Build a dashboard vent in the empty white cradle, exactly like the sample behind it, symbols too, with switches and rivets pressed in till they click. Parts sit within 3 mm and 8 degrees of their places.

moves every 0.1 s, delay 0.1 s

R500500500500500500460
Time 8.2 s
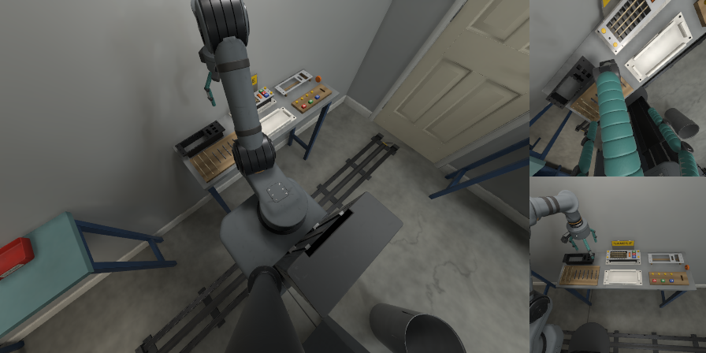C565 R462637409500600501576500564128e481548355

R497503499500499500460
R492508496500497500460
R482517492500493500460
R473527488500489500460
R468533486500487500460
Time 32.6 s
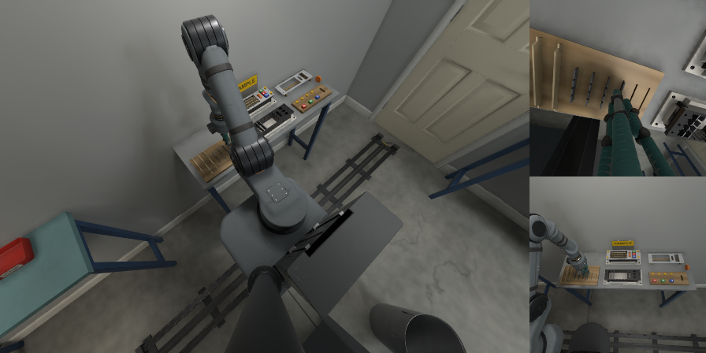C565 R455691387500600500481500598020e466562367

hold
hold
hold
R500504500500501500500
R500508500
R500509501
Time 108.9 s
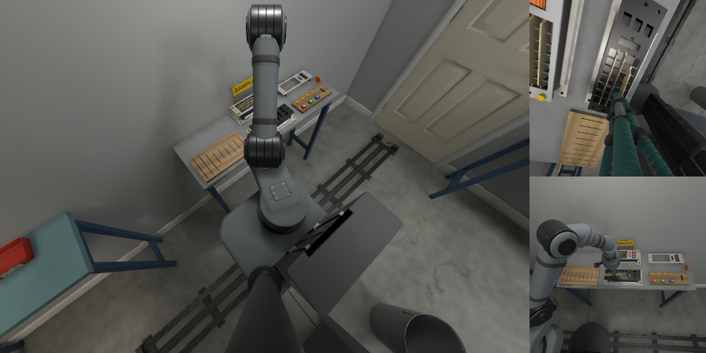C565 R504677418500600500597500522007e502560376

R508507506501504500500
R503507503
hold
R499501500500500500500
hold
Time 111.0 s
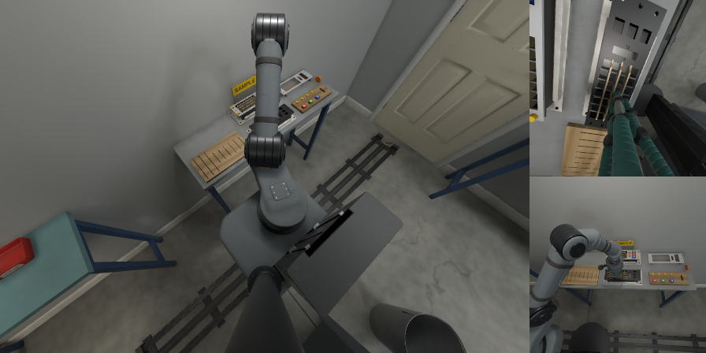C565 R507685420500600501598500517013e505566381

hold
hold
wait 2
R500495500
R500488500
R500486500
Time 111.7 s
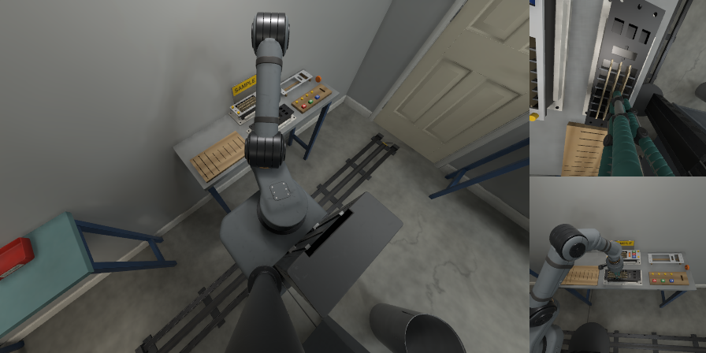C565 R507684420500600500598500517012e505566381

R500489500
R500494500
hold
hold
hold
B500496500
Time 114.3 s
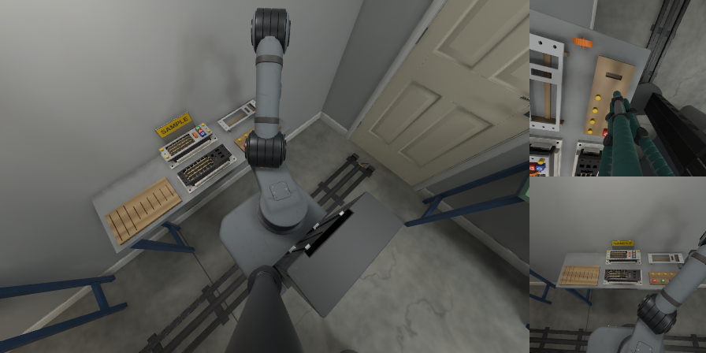C565 R507679420500600500598500517013e502563376

B501452499
B502458499
B501465499
B500472500
B501480500
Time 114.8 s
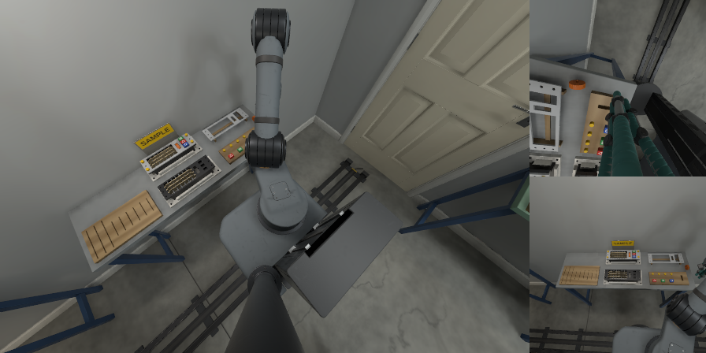C565 R507680419500600500598500517013e504563377

B500488500
B500495500
hold
hold
hold
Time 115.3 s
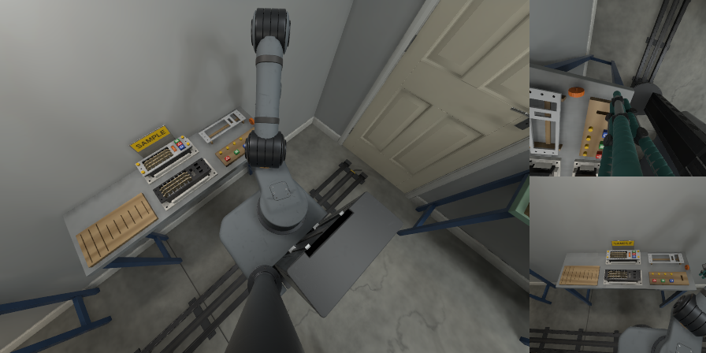C565 R507679420500600500598500517013e505563379

hold
hold
hold
hold
R496500502500497500520
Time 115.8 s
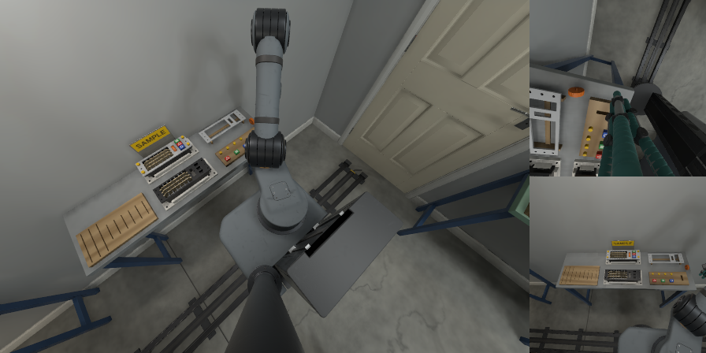C565 R507679420500600500598500517013e505563378

R492500505500494500500
R485500509500489500500
R480500513500484500500
R478500514500482500500
R477500514500482500500
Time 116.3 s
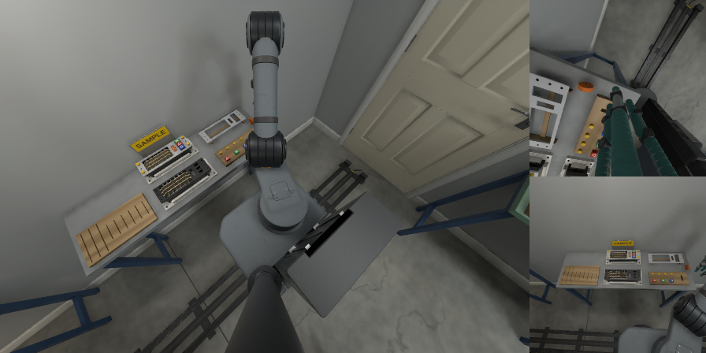C565 R501679423500600500594500533032e501565380

R477500515500482500500
R477501515500482501500
R478503514501482501500
R480506513501484500500
R484513510500487500500
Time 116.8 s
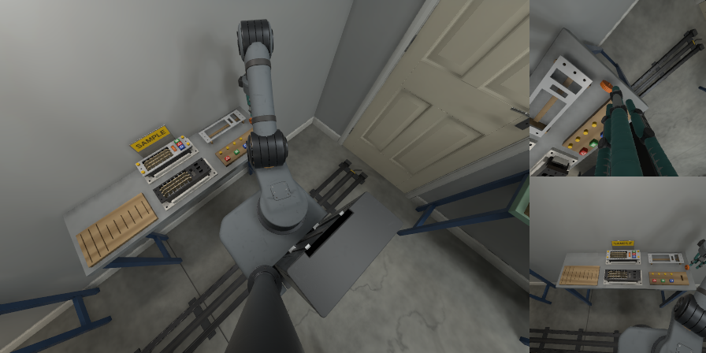C565 R488680431500600500578500563032e495571384

R488519507500491501500
R495517504501496501500
R499511502
R500505500
R500502500500500500500
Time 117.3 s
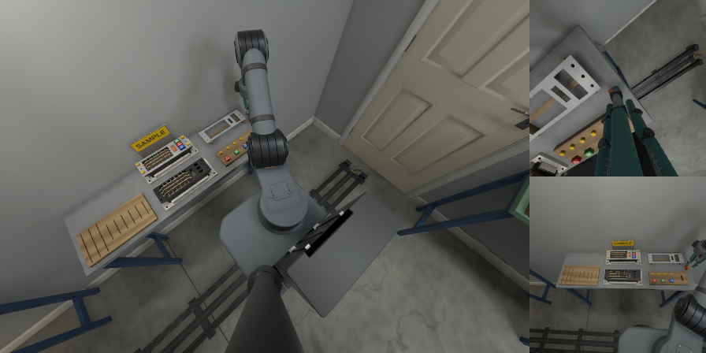C565 R483688434500600500568500573032e492578388

hold
hold
hold
R500506497
R499513495500501500500
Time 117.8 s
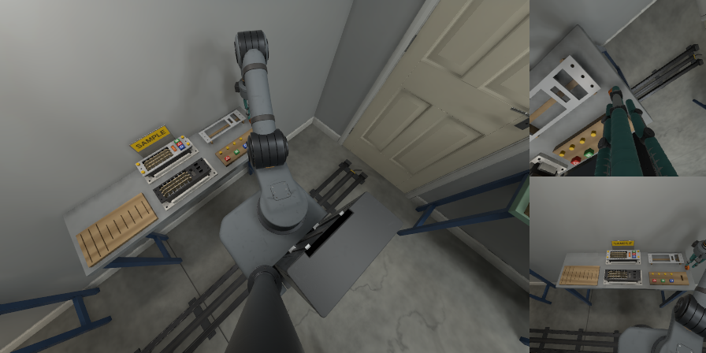C565 R483688434500600500568500573032e492579388

R499515496
R500513499500501500468
R501508500
hold
R500500501
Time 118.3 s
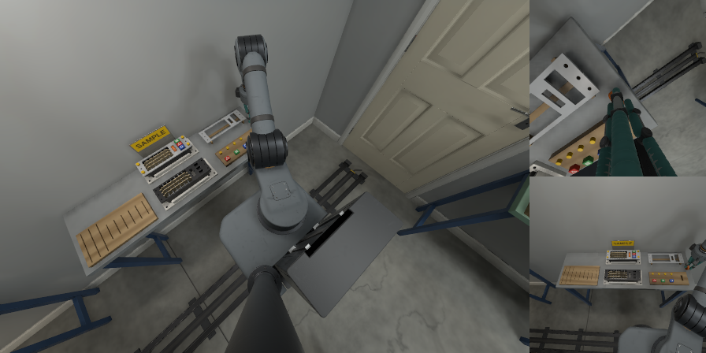C565 R483694433500600500569500572022e491582389

hold
R500500500
R500499500
R500491500
R499481499
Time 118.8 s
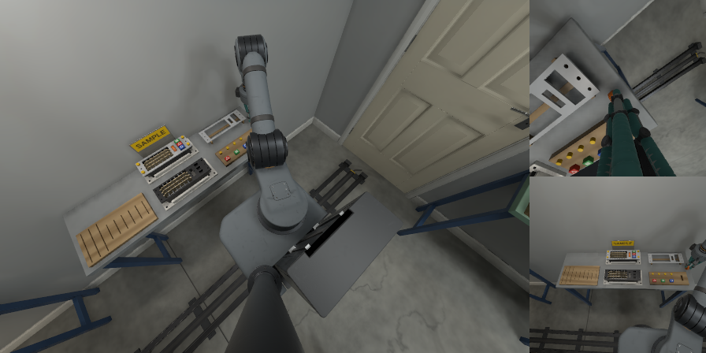C565 R483694433500600500569500572019e491582389

R497467495
R493458490
R482465477
R472480464499501499500
R467492458
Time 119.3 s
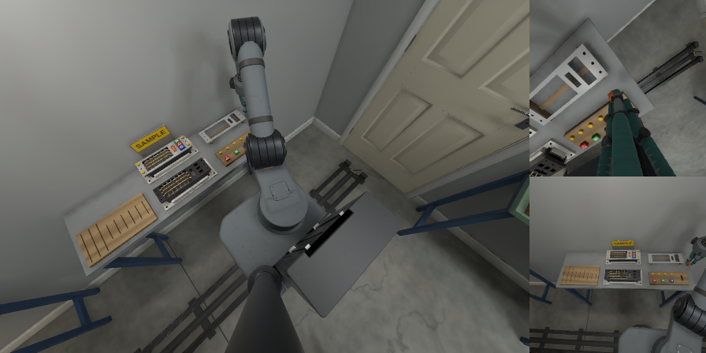C565 R477677426499600501569500572019e489569381

R465497456499501500500
R466500456499502500500
R467500455
R467500456500501500500
R466500457500501500500
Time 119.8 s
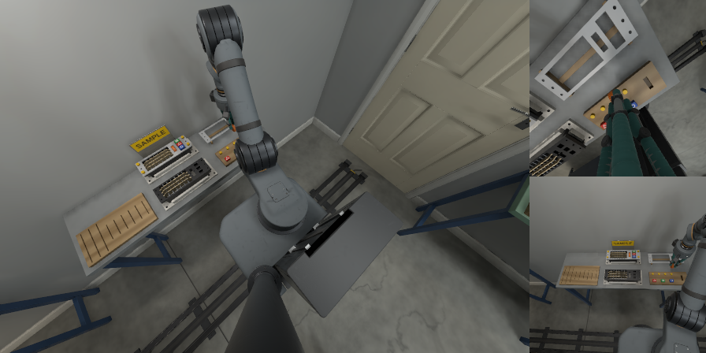C565 R459676402500600501571499570019e476558367

R466500457499502500500
R466500456
R466500456499501500500
R466500456500501500500
R466500456500501500500
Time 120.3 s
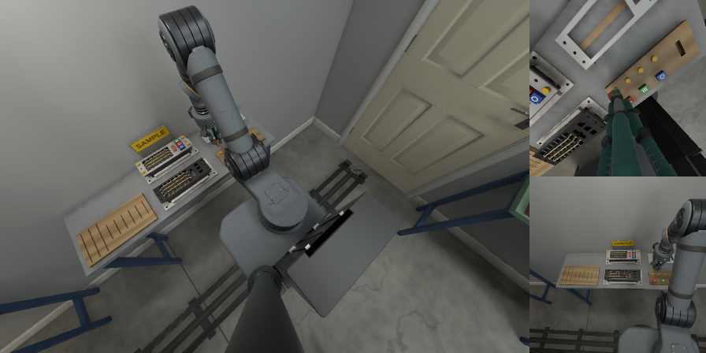C565 R441676378500600501573500568019e462553353

R467499457500501500500
R467499458499502500500
R468500459
R472501464500501501500
R476501469500501501500
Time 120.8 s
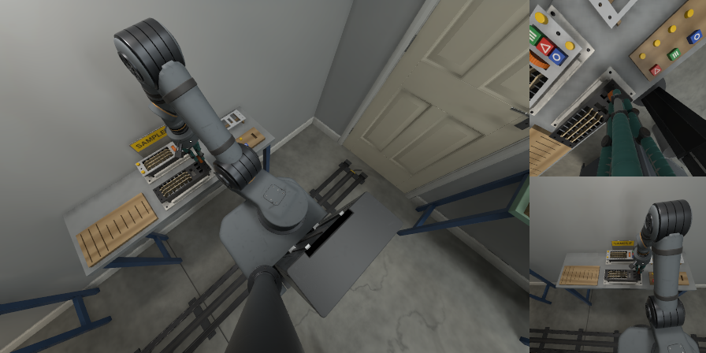C565 R425676358500600501575499566019e449552337

R481502475
R486505482
R492507491
R497507497
hold
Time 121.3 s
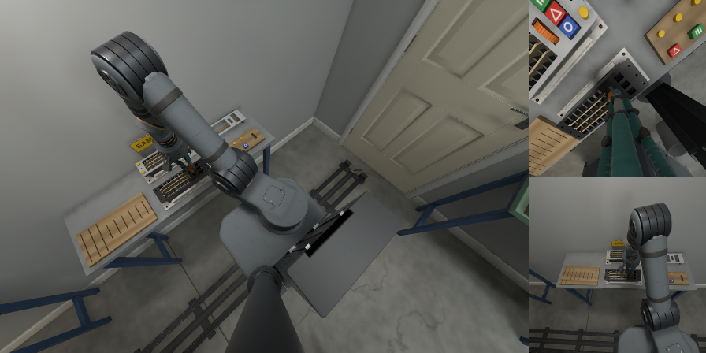C565 R415678346500600501575500566019e441553329

hold
hold
R500500500
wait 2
R500501500
R499503499
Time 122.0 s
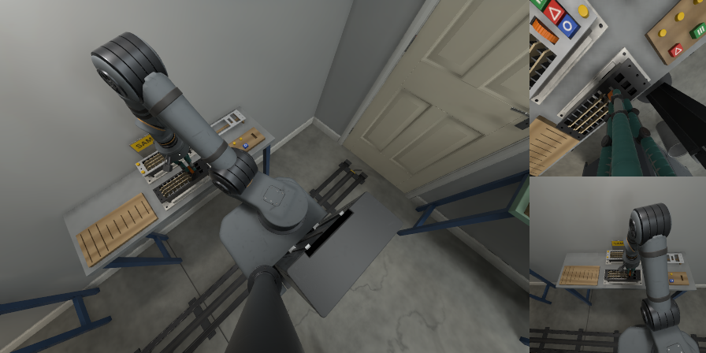C565 R415679345500600501575500566019e441554330

R499505499
R499504499
R500504499
R500505500
R500505500
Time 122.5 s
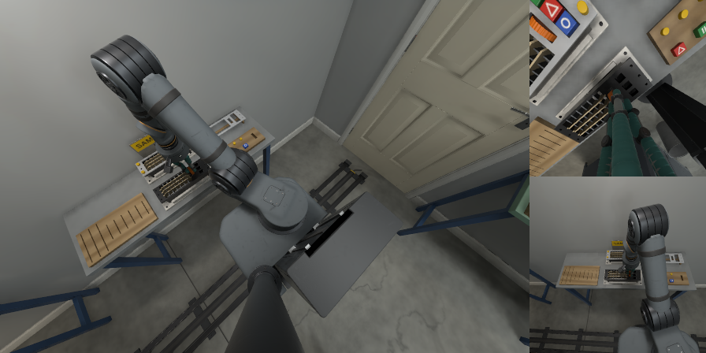C565 R415681345500600501575500566019e439555330

R500505500
R500506500
R500506500
R500505500
R500505500
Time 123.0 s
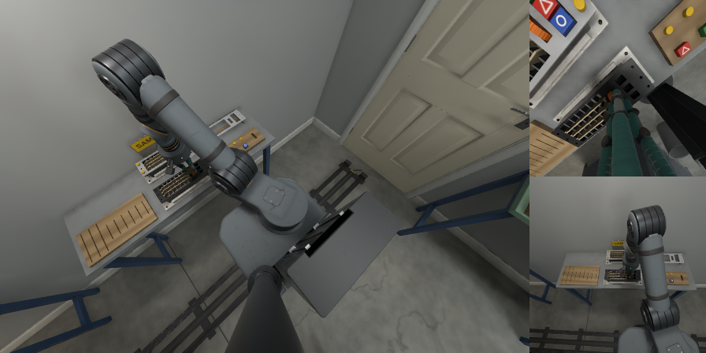C565 R415684345500600500575500566019e437557331

R500504500500500500510
R500503500500500500507
hold
hold
R500500500
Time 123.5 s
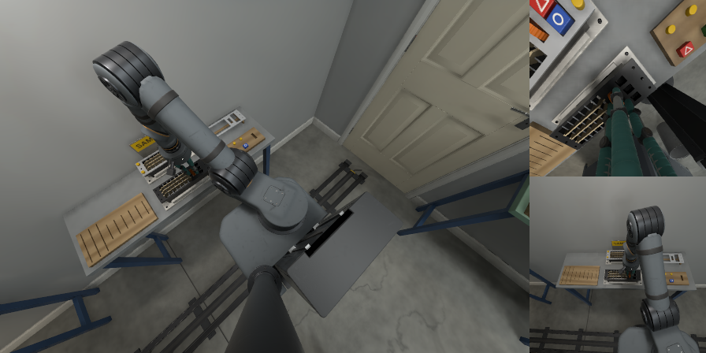C565 R415686345500600500576500566027e436558332

hold
hold
hold
hold
hold
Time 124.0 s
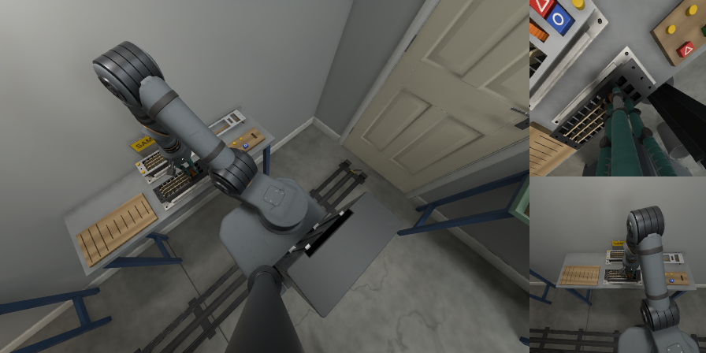C565 R415686345500600500575500566027e436558332

hold
R500492500
R501484502500499500540
R506480514500497500540
R511479528499495500540
R515487540499493500540
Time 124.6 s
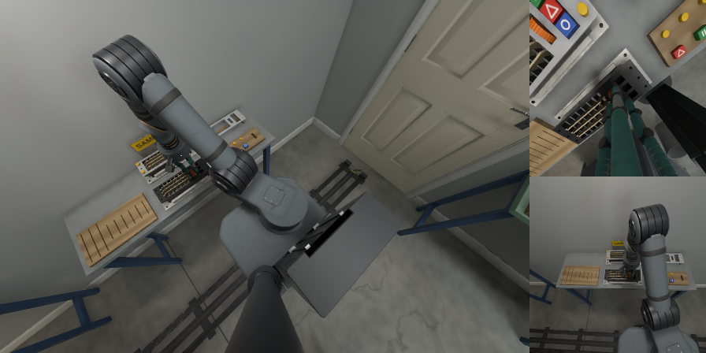C565 R416680348499600501574500567034e441555332

R517496546500491500540
R518501548500490499540
R518501548500490499540
R519500548500491500540
R519500549501490501540
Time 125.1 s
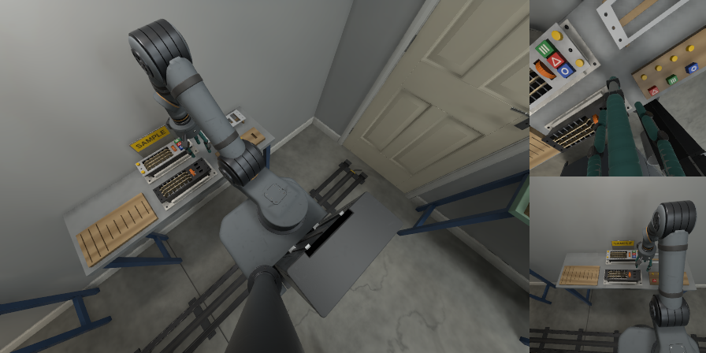C565 R425677371500600500562500578078e450556347

R519500548501490500540
R518500549501491500533
R517500548500491500500
R518501548500490500500
R519505548501490500500
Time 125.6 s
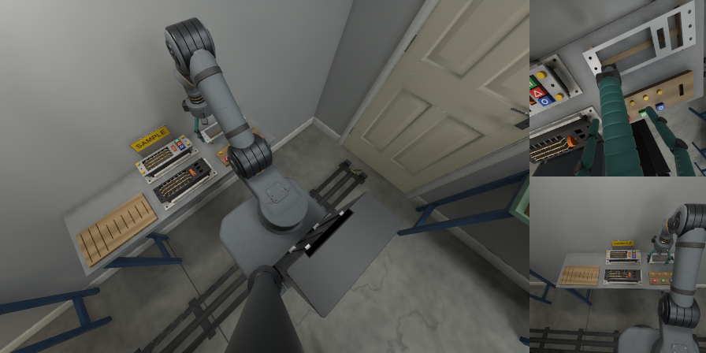C565 R435677398500600499547501588122e460563363

R518511546501491501500
R514522537501493501500
R510531527501495500500
R505532515
R501528507
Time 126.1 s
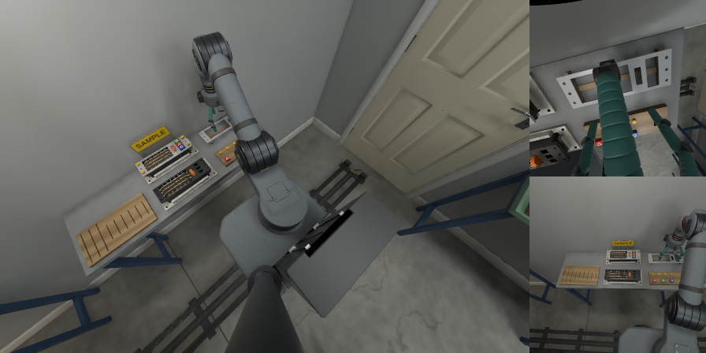C565 R443684418500600499534501594128e466577377

R500519502
R500511500
R499505500
R499502500
hold
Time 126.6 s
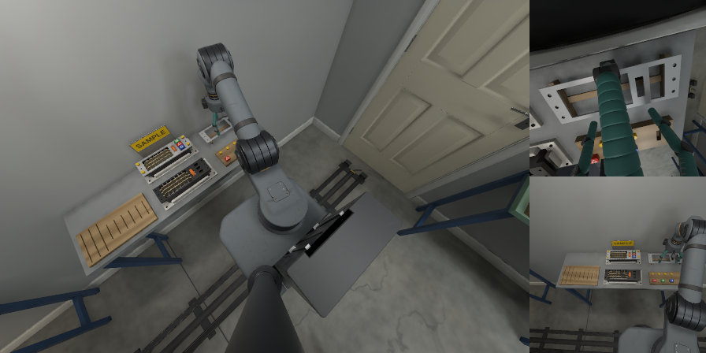C565 R444695421500600500533500595128e465584380

hold
hold
R501501500500499500500
R502503499
R502504499
R501504499501500500500
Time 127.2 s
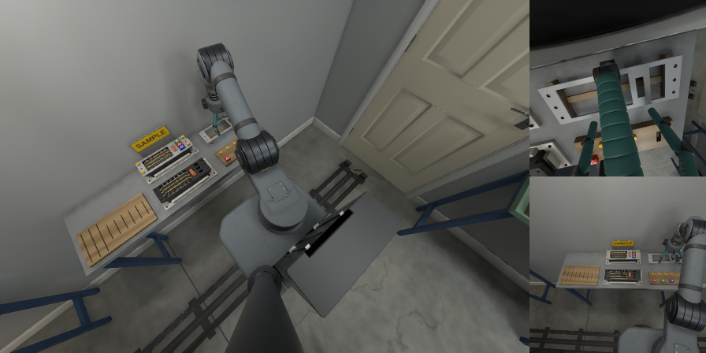C565 R444695421500600500532500595128e465584381

R501505500
R500504500
R500504500
R500504500
R500503500
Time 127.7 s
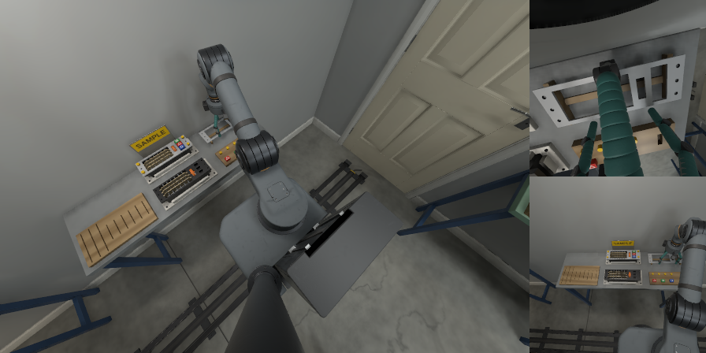C565 R445698421500600501532499595128e465585381

R500503500
R500503500
hold
hold
R500501500500500500460
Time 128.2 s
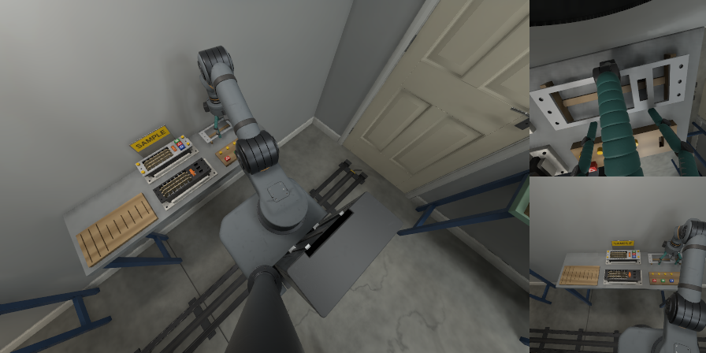C565 R445699421500600501532499595128e465586381

R500501500500500500460
R500501500500500500460
R500501500500500500490
R500501500500500500490
R500500500500500500490
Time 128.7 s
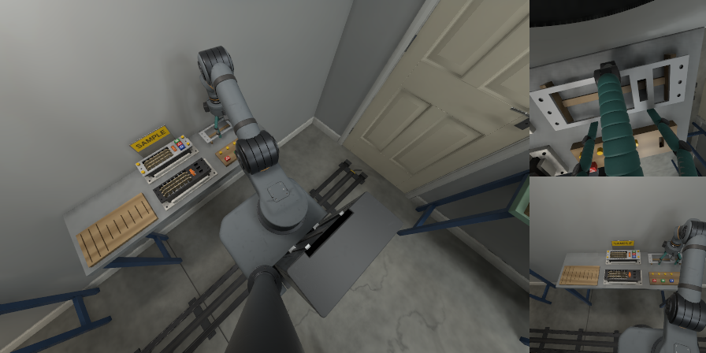C565 R445700421500600501532499595124e465586381

R500493500
R500483500
R499468499
R498458495
R493459483499500500500
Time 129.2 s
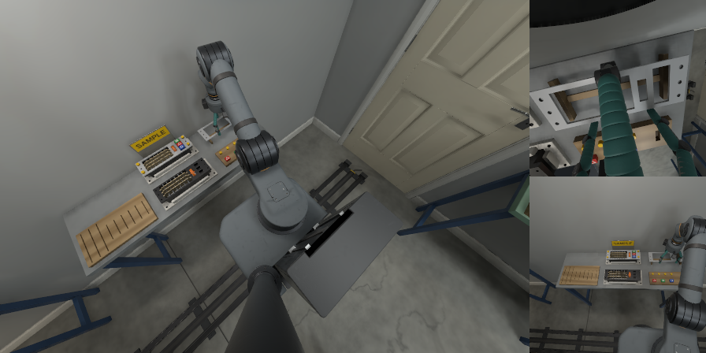C565 R445692421500600501532499595123e466581379

R488468470
R482481460
R480493454
R479499452
R479500451
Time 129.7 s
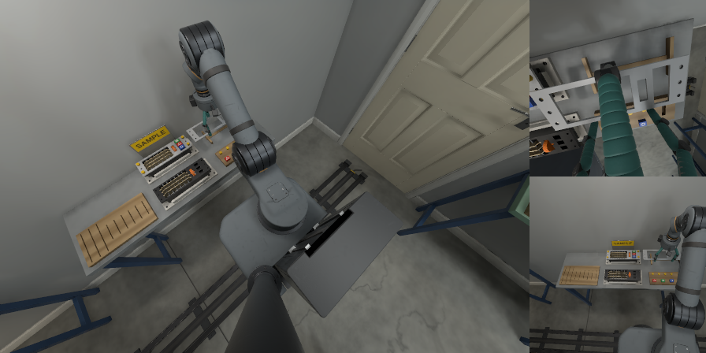C565 R438678404499600501532499595123e462565367

R480500452
R480499452
R480499453
R480500453
R479500452
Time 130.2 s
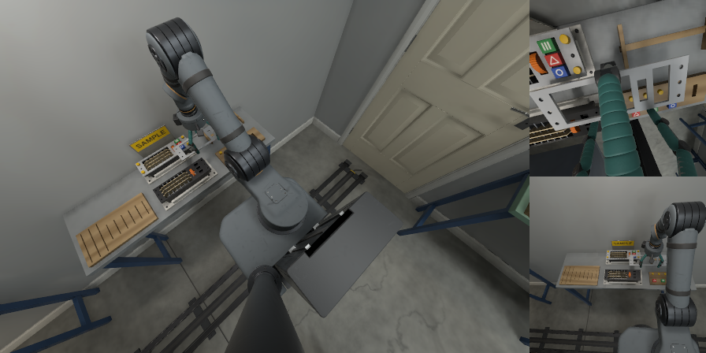C565 R426678378500600501532499595123e453558351

R480500452
R480500452
R480500453499501500500
R480500455
R481501457
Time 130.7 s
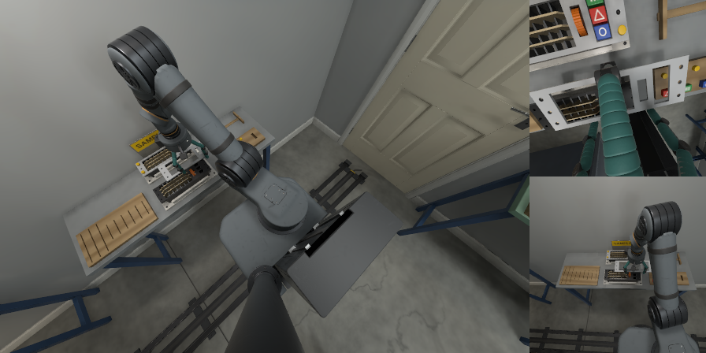C565 R415678352500600500532500595123e443555335

R484504463
R488508469
R492512481
R495515490
R497513496
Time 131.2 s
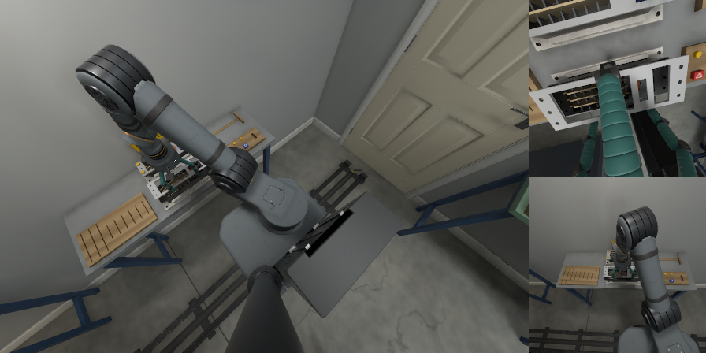C565 R408681334500600500533500594123e435556324

R500508499
R501503500
hold
hold
hold
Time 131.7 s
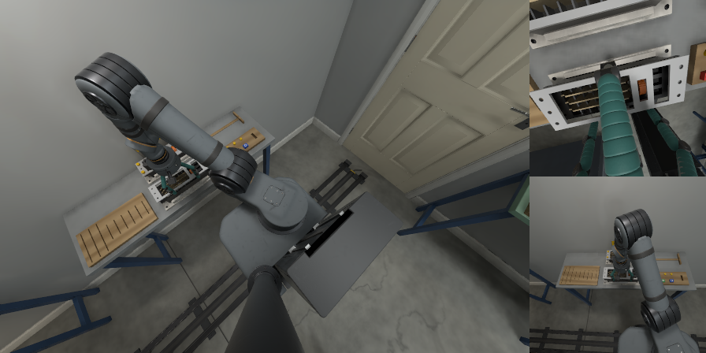C565 R407685333500600500533500595123e432559324

hold
R501501501
R502503501501499500500
R503504501
R502504501
R501504501
R500504500
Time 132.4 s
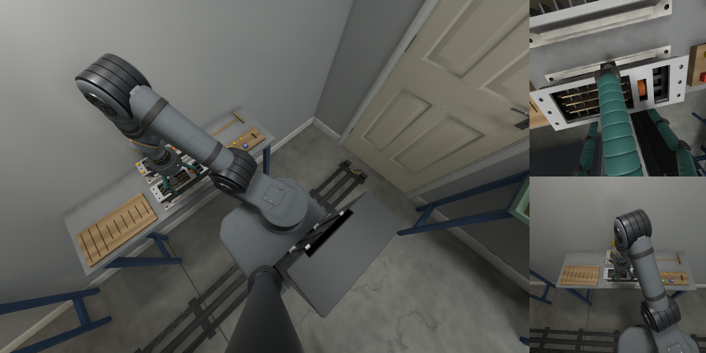C565 R408687333500600500532500595123e431559324

R500504500
R500504500
R500503500
R500503500
R500503500500500500510
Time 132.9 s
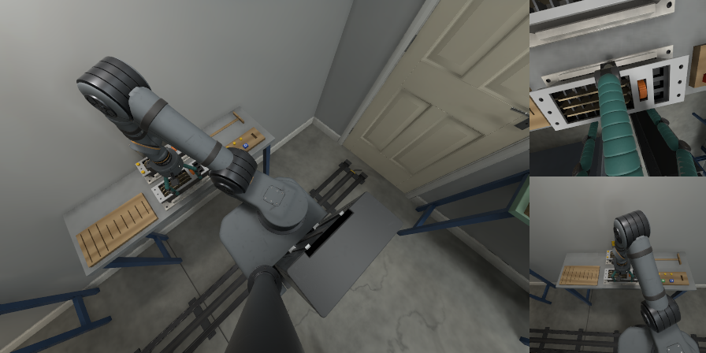C565 R408689333500600500532500595123e430561325

R500503500
hold
hold
hold
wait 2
R500493500
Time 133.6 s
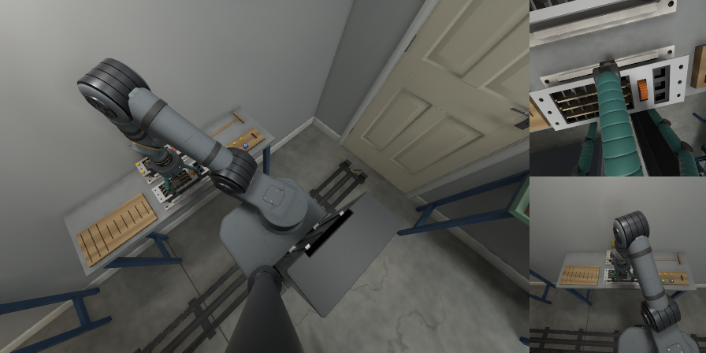C565 R408690333500600500532500595128e429562325

R501484501500500500460
R509476506500497500460
R519473514500494499460
R529481523500491499460
R536493528500489500460
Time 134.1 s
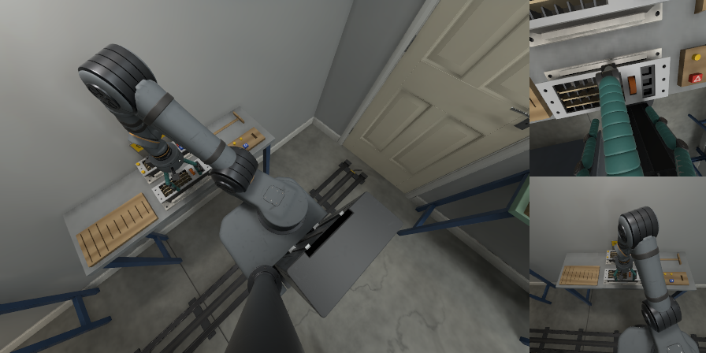C565 R411682335500600501529499596119e437555325

R538499531499487500460
R538500531499487499460
R539500531500487499460
R540500531500487500460
R540500531500488500463
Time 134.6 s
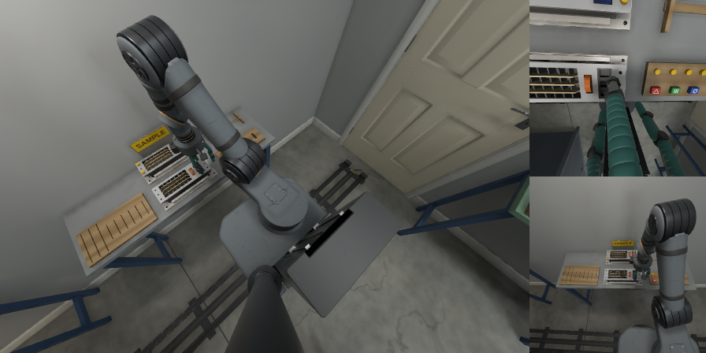C565 R430679351500600500507500600074e452551339

R538501530500488499500
R534508527500489499500
R528516522500490499500
R518521514501494499500
R508522507501497500500
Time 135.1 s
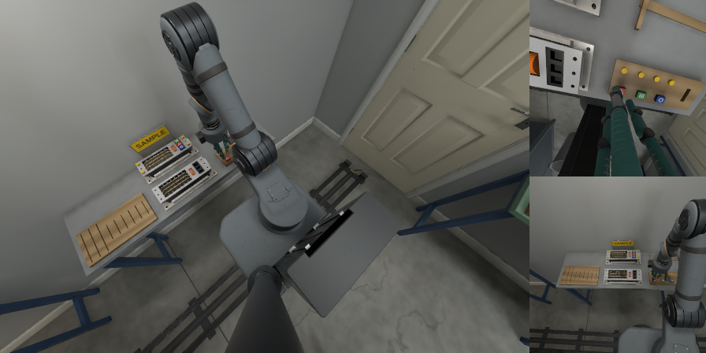C565 R451683368500600499483501598033e464553354

R503517502
R501510501
R500505500
hold
hold
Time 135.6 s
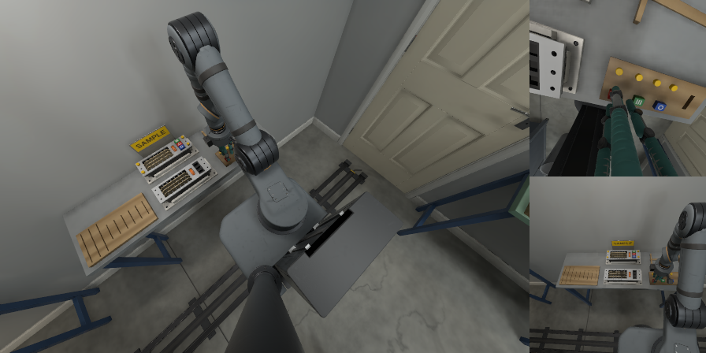C565 R454690370500600500480500598033e462559360

hold
hold
R501504501500499500500
R502507501
R502508501500499500500
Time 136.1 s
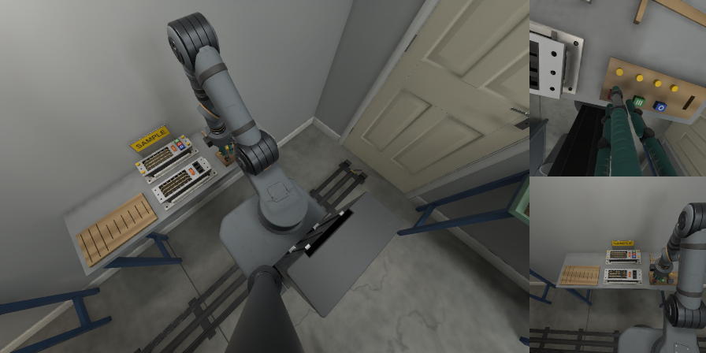C565 R454691370500600500479500598033e462559361

R501507500500500500467
R500504500
R500502500
hold
hold
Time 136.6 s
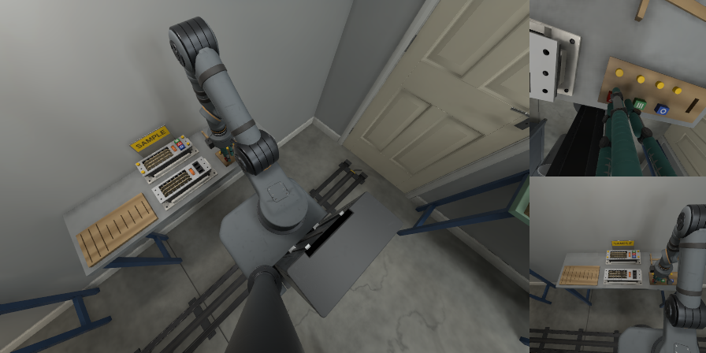C565 R454694370500600500479500598026e461562363

hold
R500500500
R500493500
R499483500
R494469496
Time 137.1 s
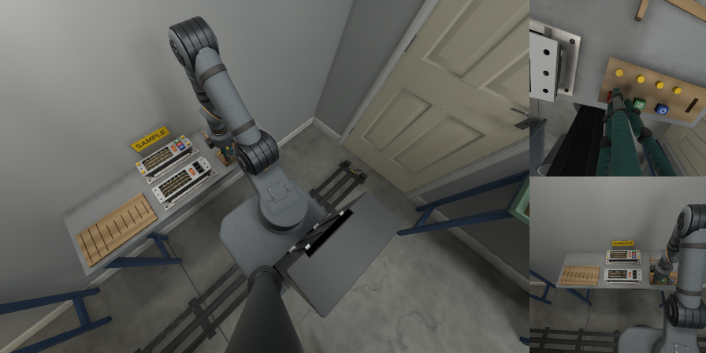C565 R454693370500600500479500598025e461561362

R487460492
R474466485
R462478479
R456490476e473497471
R455497476
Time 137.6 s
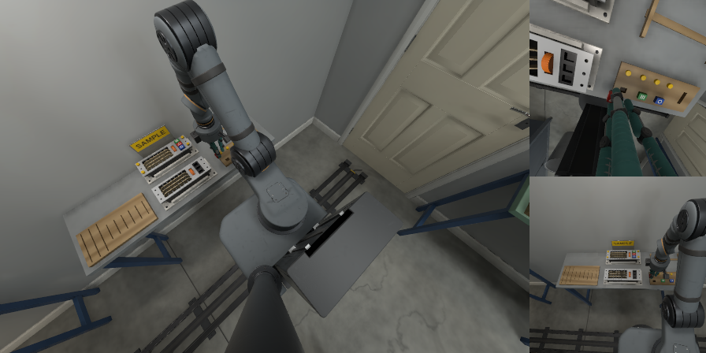C565 R444676364500600501479499598025e462549346

R461500477
R468501481
R476505487
R483509491
R491509496
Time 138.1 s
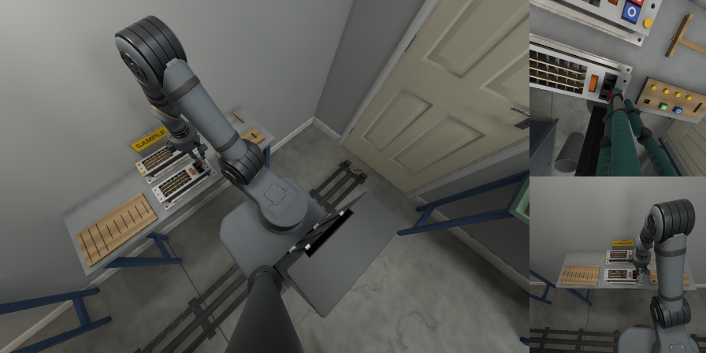C565 R425676353501600500479500598025e449551337

R497507498
hold
R500501500
hold
hold
